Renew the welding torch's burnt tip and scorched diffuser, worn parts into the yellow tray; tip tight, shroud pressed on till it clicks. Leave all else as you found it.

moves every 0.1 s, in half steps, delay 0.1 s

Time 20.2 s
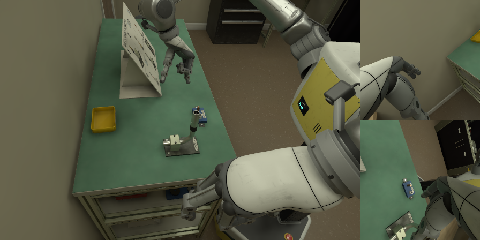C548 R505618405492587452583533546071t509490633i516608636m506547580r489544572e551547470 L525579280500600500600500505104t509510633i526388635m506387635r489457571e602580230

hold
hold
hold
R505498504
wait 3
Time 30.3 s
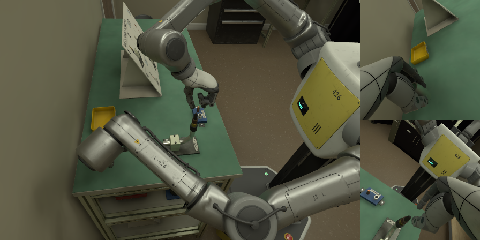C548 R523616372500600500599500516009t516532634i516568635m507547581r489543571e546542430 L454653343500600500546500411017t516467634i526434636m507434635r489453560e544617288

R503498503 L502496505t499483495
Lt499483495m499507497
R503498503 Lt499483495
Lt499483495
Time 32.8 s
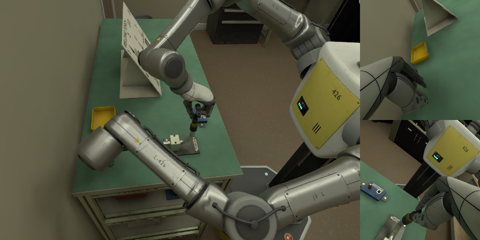C548 R523629373500600500599500516000t517539634i518560635m507547576r489544568e543547430 L454653343500600500546500411017t516467634i526434636m507434635r489453560e544617288

Rt503528488i505474487m500500497r500500497 Lt498483495
Rt502520492i503482492m500500497r500501497 Lt498483495
Rt502520493m500500497r500501497 Lt498483495
R504498502500496500500t502520493m500500497r500501497 Lt498483495
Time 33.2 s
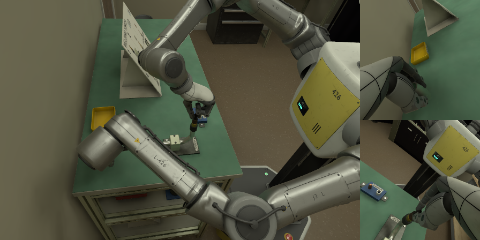C548 R523628373500600500599500516000t517538634i518561635m507548573r489544564e543547430 L454653343500600500546500411017t516467634i526434636m507434635r489453560e544617288

R503498503500476500500t502520492m500500497r500501497e499504476 Lt498483495
R501498503500452500500t502521492m500500497 Lt498483495
R502498501499440502500t502523491i502480491m500501497r500501498 Lt498483495
R503498503499438502500t503523492i503479491r500501499 Lt498483495
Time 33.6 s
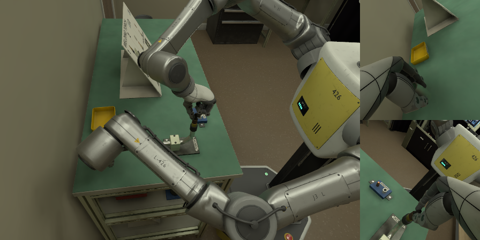C548 R523629373500600500593500538000t517539634i518561635m507548569r489545561e543547426 L454653343500600500546500411017t516467634i526434636m507434635r489453560e544617288

R503498503500438500500t503526489i505475488 Lt498484495
R503498503502440501500t504530486i506471485e508494464 Lt498484495
R503498503502462501500t504534483i507467482 Lt498483495
Rt504536482i507465480 Lt498483495
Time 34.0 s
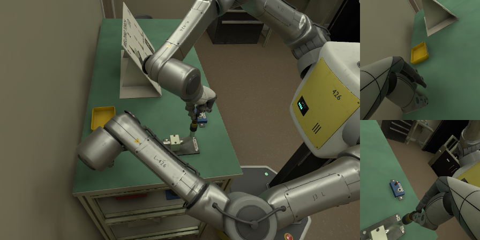C548 R523628373500600500568500574000t517539634i517561635m507549568r489546560e545545419 L454653343500600500546500411017t516467634i525434636m507434635r489453560e544617288

R503498503500498500500t505538480i508463478 Lt498483495
Rt505541478i508461476 Lt498484495
R503498503499492502500t505538480i508464479 Lt498484495
R504498502499456502500t504531486i506471485 Lt497484495
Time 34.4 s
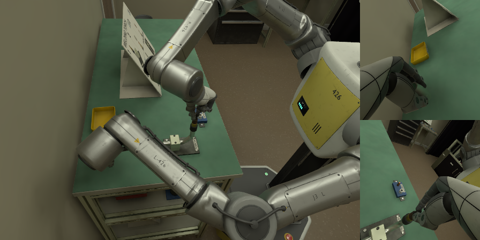C548 R523628373500600500565500576000t517540634i517561635m507549568r489546560e545545419 L454653343500600500546500411017t516467634i525434636m507434635r489453560e544617289

R502498501500416500500t502524490i504477489 Lt497483495m500506498
R502498501500394500500t502521492i504480492e523470481 Lt497483495
R502498501499388502500t501518493i502483493 Lt497484495
R501498503501388503500t501515495i499485494 Lt497484495
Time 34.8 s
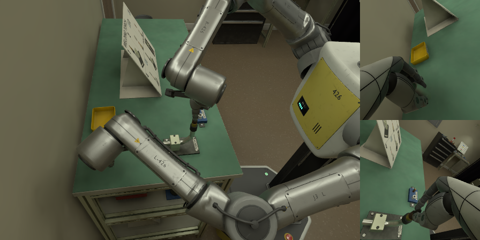C548 R523628373500600500502500600000t517540634i521561635m507549568r489546560e550539417 L455653343500600500546500411017t516467634i526434636m507434635r489453560e544617289

R501498503502388501500t501514496i499486495 Lt497484495
R504498502500388500500t501513496i502487496e518466545 Lt497484495
R504498502500388500500t501513496i502488496 Lt497484495
R503498503499388502500t501512496i502488496 Lt497484495
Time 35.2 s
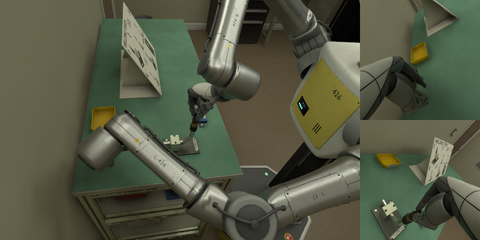C548 R522628373500600501428500570000t517539634i517562635m507548568r489546560e554531426 L454653343500600500546500411017t516467634i525434636m507434635r489453560e544617289

R503498503498388499500t501511497e504490595 Lt497484495
R501498503498388499500t501511497i502489496 Lt497484495
R499498502498396499500t501508497i502492497 Lt497484495
R498498504497432501500t500503499i500497499 Lt497484495
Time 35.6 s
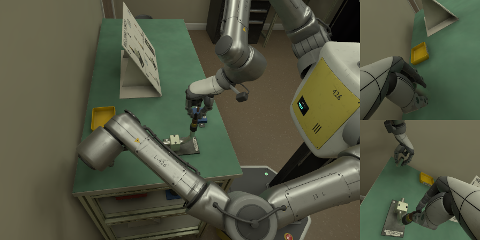C548 R522628373500600501400500497001t516538634i518562635m507549568r489546560e555531446 L454653343500600500546500411017t516467634i526434636m507434635r489453560e544617289

R501500503497472501500t500501500i499501500 Lt497484495
Rt500501500 Lt497484495
Rt500500499i500502500 Lt497484495
Lt497484495
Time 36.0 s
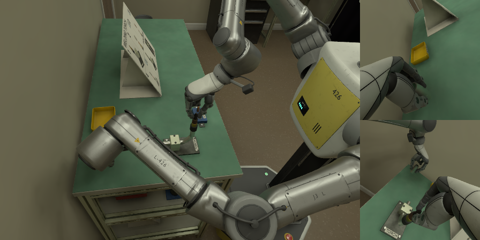C548 R522628373499600500401499484003t516537635i517563635m507549568r489546560e554532451 L454653343500600500546500411017t516467634i525434636m507434635r489453560e544617289

Rt500498499i500503500 Lt497484495
R501498503t499497500i499503500 Lt497484495
Lt497484495
R502498501500506500500t500499500m500499503r500499503 Lt497484495
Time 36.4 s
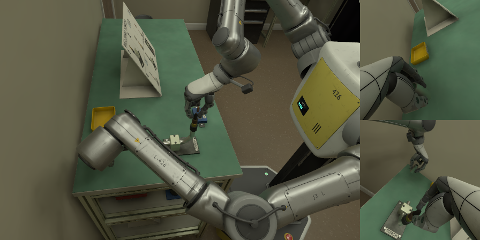C548 R522628373500600500401500485007t516534634i517566635m507549568r489546560e554532451 L454653343500600500546500411017t516467634i526434636m507434635r489453560e544617289

R504498500500544500500i500501500m500497505r500498506e499490450 Lt497484495
R504496500500584500500m500499508r500497507 Lt497484495
R505496498500604500500m500500505r500499506e497492393 Lt497484495
R503498497502608501500m500500503r500500505 Lt497484495
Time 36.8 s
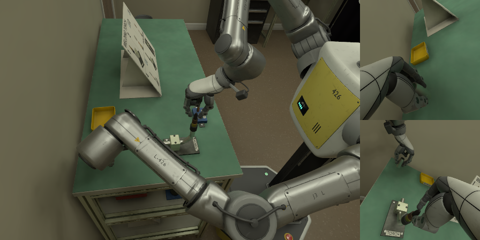C548 R522628373500600499406500533007t516534634i517568635m507547575r489543568e555530437 L454653343500600500546500411017t516467634i525434636m507434635r489453560e544617289

R503500499502610501500m500500502r500500503 Lt497484495
R504500502501610498500m500500502r500500502 Lt496484495
R503500503501608498500m500500502e484536435 Lt496484495
R502500501501608498500m500500502 Lt496484495
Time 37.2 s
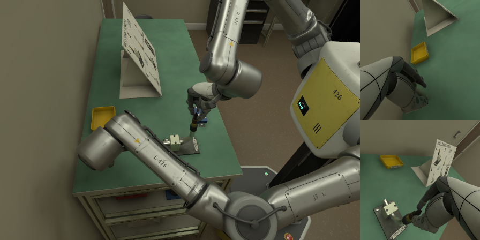C548 R522628373500600499448501586007t516534634i517568635m507546577r489544571e553532424 L454653343500600500546500411017t516467634i525434636m507434635r489453560e544617289

R503498499502610501500m500500502 Lt496484495
R502498501500610500500 Lt496484495
R501500503500608500500m499501502e473546493 Lt496484495
R502500505499608497500 Lt496484495m500507497
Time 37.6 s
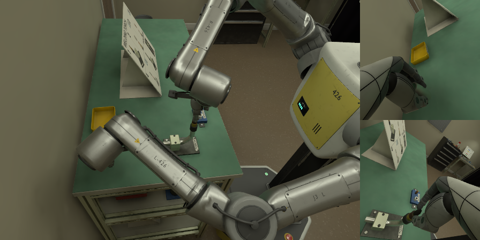C548 R522628372499600500533500594007t516534634i517568635m507546579r489544571e548542416 L454653343500600500546500411017t516467634i525434636m507434635r489453560e544617289

R503500503499608497500 Lt496484495
R503500503498610499500i500499500e474532537 Lt496484495
R503498503500610500500t500503500i500495500 Lt496484495
R505498504498602499500 Lt496484495
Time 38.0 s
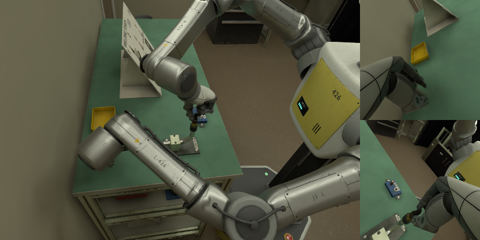C548 R522628372499600500585501552007t516534634i517567635m506547580r489544571e544547421 L454653343500600500546500411017t516467634i525434636m507434635r489453560e544617288

R505498504498566499500t500503501i500495500 Lt496484495
R503498503498526499500t500503501i500500499 Lt496484495
Rt501504500i500501500 Lt496484495
R503498499498492499500t500502499i500498499 Lt496484495
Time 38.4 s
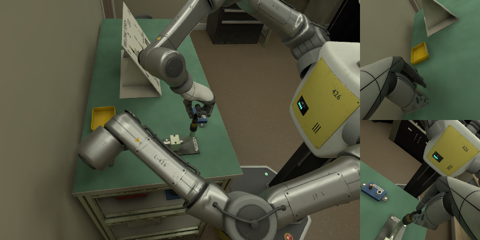C548 R523628373499600501599500516002t516537635i517564635m506547581r489544571e543548430 L454653343500600500546500411017t516467634i525434636m507434635r489453560e544617288

R502498501498450499500t500505498i501493499m500500498r500500499e501504461 Lt496484495
R500498500500406500500t501510497i502489497m500500496r500500497 Lt496484495
R501498498502382501500t501511496i502487496 Lt496484495
R503498499502376501500t501510497m500500497r500500497e519484445 Lt496484495
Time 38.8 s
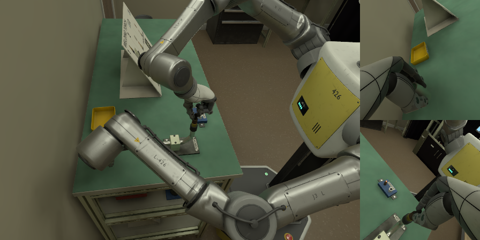C548 R522628373500600499576500565000t517540634i517563636m506548577r489544569e544547421 L454653343500600500546500411017t516467634i525434636m507434635r489453560e544617289

R502498501502376501500t501509497m500500497r500500497 Lt496484495
R504498502501376503500t500509497m500500497r500500497e528460479 Lt496484495
R504498500501376503500t500510497m500500497r500500497 Lt496484495
R504498502502374501500t500510497m500500497r500501497 Lt496484495
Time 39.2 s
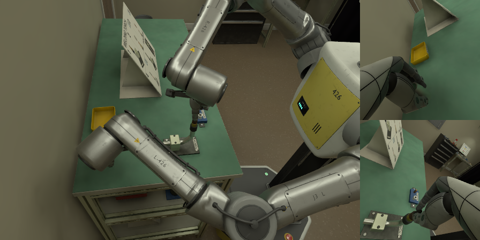C548 R522628373500600499508501600000t517539634i517562636m506548574r489544565e548541417 L454653343500600500546500411017t516467634i525434636m507434635r489453560e544617289

R504498502502374501500t500510497m500500497r500501497e522460540 Lt496484495
R504498502499376502500t501510497m500500497r500501497 Lt496484495
R506498502499376502500t501510497m500500497r500501498 Lt496484495
R503498503500376500500t501510497m500500497e507484596 Lt496484495
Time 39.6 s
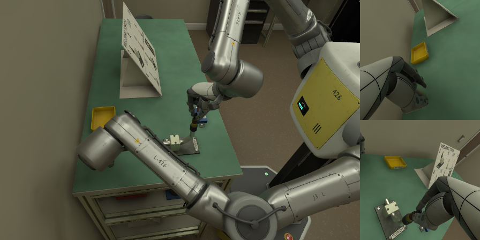C548 R522628372500600500420500560000t517539634i517562636m507548570r489545561e554531429 L454653343500600500546500411017t516468634i525434636m507434635r489453560e544617289

R501498503500376500500t501510497m500501497r500501499 Lt496484495
R498498504500384500500t500508498i501491497m500500499 Lt496484495
R500498504497424501500t500503499i500497499m500500501 Lt496484495
R500498504497466501500t500501500i500501500r500499501 Lt496484495
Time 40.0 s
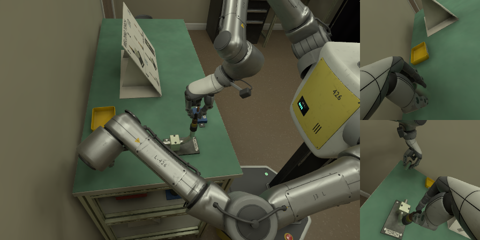C548 R522628373500600501401500488001t516537634i517561635m507548568r489546560e554532449 L454653343500600500546500411017t516468634i525434636m507434635r489453560e544617289

Rt500501499i500502500 Lt496484495
Rt500500499i500502500 Lt496484495
Lt496484495
Rt500499500i499504500 Lt496484495
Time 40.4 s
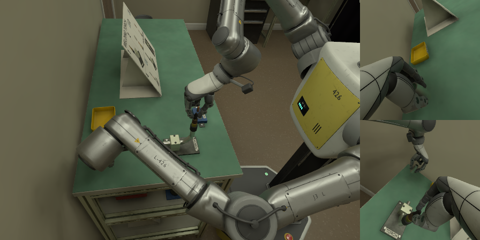C548 R522628373500600500401500484004t516536634i517563635m507549569r489545561e554533451 L454653343500600500546500411017t516468634i525434636m507434635r489453560e544617289

Rt500499500i499503500 Lt496484495
Rt500499500 Lt496484495
Lt496484495
Lt496484495m500506498
Lt496484495
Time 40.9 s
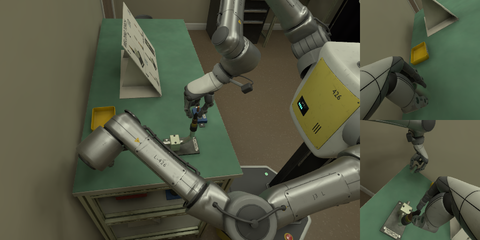C548 R522628373500600500401500484007t516534634i517566635m507549569r489545561e554533452 L454653343500600500546500411017t516468634i525434636m507434635r489453560e544617289

R503498499i500501500m500500502r500499503 Lt496484495
Rm500498507r500499506 Lt495484495
Rm500499507r500499506 Lt495484495
Lt495484495
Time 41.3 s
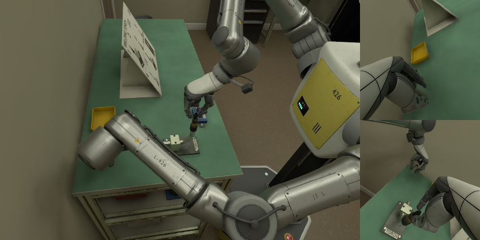C548 R522628373500600500401500484007t516534634i517567635m507547575r489544567e554533451 L454653343500600500546500411017t516467634i525434636m507434636r489453560e544617289

Rm500500502r500500502 Lt495484495
R504500502500524500500e500492470 Lt495484495
R506500502500566500500 Lt495484495
R507500499500596500500m500500501 Lt495484495
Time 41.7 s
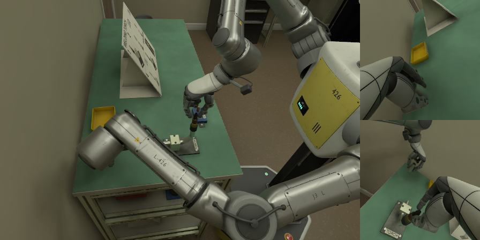C548 R522628373500600499400500505007t516534634i517567635m507547577r489544569e554531445 L454653344500600500546500411017t516467634i525434636m507434636r489453560e544617289

R505500498502606501500m500500502r500500501e495500394 Lt495484495
R503500499502608501500m500500502r500500502 Lt495484495
R502498501502610501500m500500502 Lt495484495
R504500502503610499500e483532426 Lt495484495
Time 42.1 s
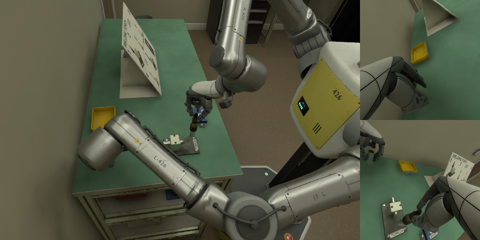C548 R522628372499600499432500574006t516534634i517567635m507547579r489544570e553532426 L454653343500600500546500411017t516467634i525434636m507434636r489453560e544617289

R504500502501608498500 Lt495484495
R502498501500608500500 Lt495484495i499510496
R501500503500610500500r500500501 Lt495484495
R501500503501610498500e474548485 Lt495484495m499507497
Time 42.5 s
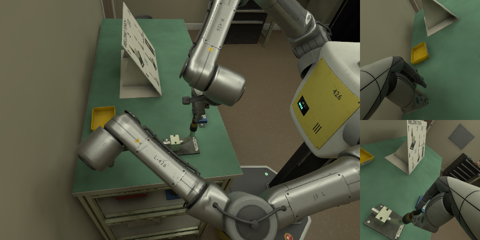C548 R522628372499600499494500600006t516534634i517567635m507547580r489544571e551537418 L454653343500600500546500411017t516468634i526435635m507434636r489453560e544617289

R501500503501608498500 Lt495484495
R501498503500608500500 Lt495484495
R503500503498608499500 Lt496484495
R502500505498608499500t500502500i500497500e477526545 Lt496484495
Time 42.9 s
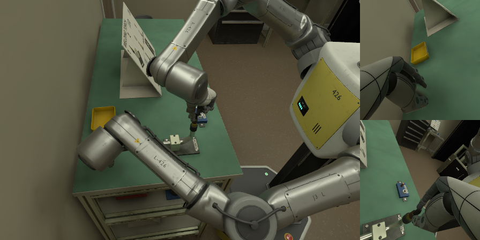C548 R522628372499600500567500575006t516534634i517567635m507547580r489544571e546545418 L454653343500600500546500411017t516468634i527435635m506434635r489453560e544617289

R504498506498610499500t500504500i500495500 Lt496484495
R505498504498586499500i500495500 Lt496484495
R505498504498544499500t501504500i501495500 Lt496484495
Rt500501500i500498500 Lt496484495
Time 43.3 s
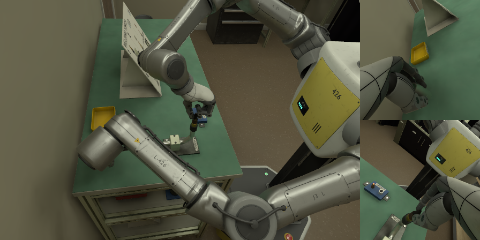C548 R523628373499600501599501516002t516537634i517563636m507547580r489544571e543548430 L454653343500600500546500411017t516468634i527435635m506434635r489453560e544617288

R502498501498502499500t500505498i501494498m500500499r500500499 Lt496484495
R502500501498474499500t501510497i502491496m500500496r500500497 Lt496484495
R500500500500426500500t501511496i502489496e502508444 Lt496484495
R498498499500390500500t501511496m500500497r500500497 Lt496484495
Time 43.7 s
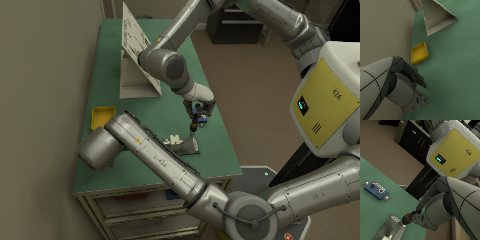C548 R523628373500600499596500529000t517538634i518562635m507547577r489544569e542548429 L454653343500600500546500411017t516468634i527435635m506434635r489453560e544617288

R501498498502378501500t501510497i502488496m500500497r500500497e518486436 Lt496484495
R502498501501378503500t501509498m500500497r500500497 Lt496484495
R502498501501376503500t501508498m500500497r500500497 Lt496484495
R502498501502376501500t500509498m500500497r500501497e529460488 Lt496484495
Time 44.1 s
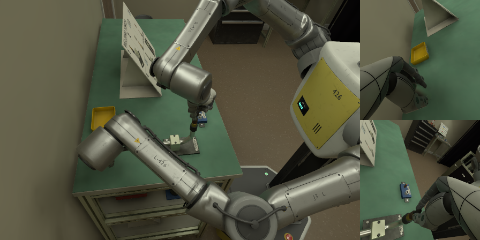C548 R523628372500600499529501596000t517539634i518563636m507547573r489544565e547543417 L454653343500600500546500411017t516468634i527435635m506434635r489453560e544617289

R502498501502376501500t500509497m500500497r500501497 Lt496484495
R502498501501376503500 Lt496484495
R504498502499376502500t501509497m500501497r500501497e518462549 Lt496484495
R504498502499376502500 Lt496484495
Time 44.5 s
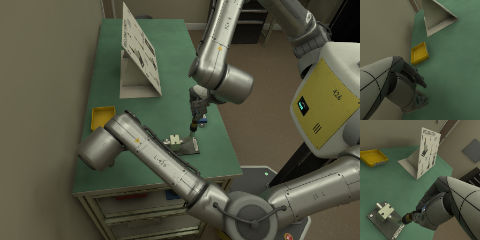C548 R523628373500600500444500583000t517539634i518562636m507548570r489545562e553533423 L454653343500600500546500411017t516468634i527435635m506434635r489453560e544617289

R504498502499376502500 Lt496484495
R501498503500376500500e503492606 Lt496484495
R499498502498378499500 Lt496484495
R499498502497404501500t500505498i500494498 Lt496484495
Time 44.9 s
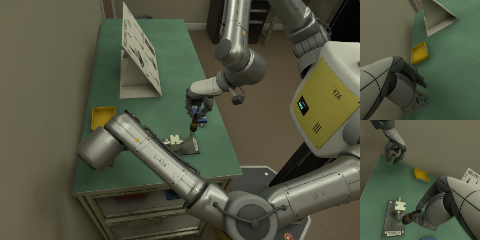C548 R522628373500600501402500519000t517538634i518562635m507548568r489546560e554530437 L454653343500600500546500411017t516468634i527435635m506434635r489453560e544617289

R499498502497448501500t500501500i500501500 Lt496484495
Rt500501500 Lt496484495
Rt500501500i500502500 Lt496484495
Rt500501499i500502500 Lt496484495
